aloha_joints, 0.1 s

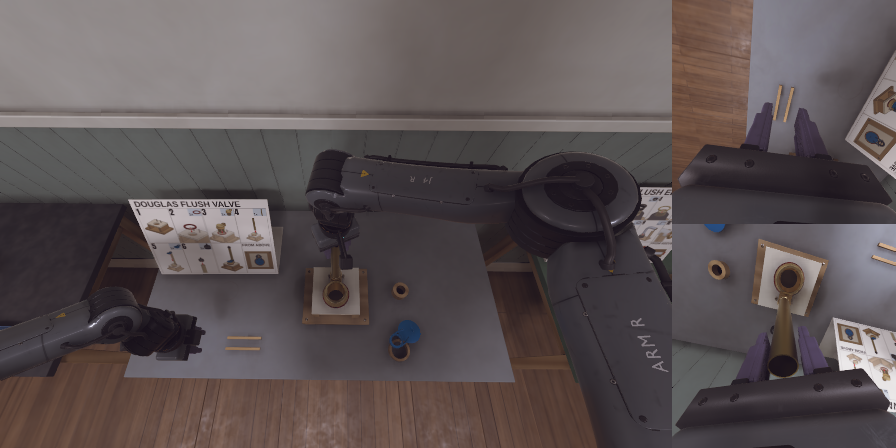R joints 94 5 -110 82 -71 7 143, 489 0 329, 0 0 -100, -41 91 0, 38. L joints 70 73 -113 119 -54 -24 39, 288 363 188, 0 0 -100, 100 0 0, 32. Torso joints 785. Base. Head 0 62. Camera 224 0 959, 47 0 -88, 0 -100 0
[1.218, 1.274, -1.965, 2.070, -0.945, -0.421, 0.678, 0.34, 1.647, 0.093, -1.921, 1.434, -1.245, 0.120, 2.500, 0.40, 0.785, 0.000, 0.000, 0.000, -0.001, 1.084]

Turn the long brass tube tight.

[1.219, 1.275, -1.966, 2.072, -0.947, -0.421, 0.679, 0.34, 1.711, 0.073, -2.009, 1.461, -1.164, 0.182, 2.041, 0.40, 0.784, 0.000, 0.000, 0.000, -0.001, 1.083]
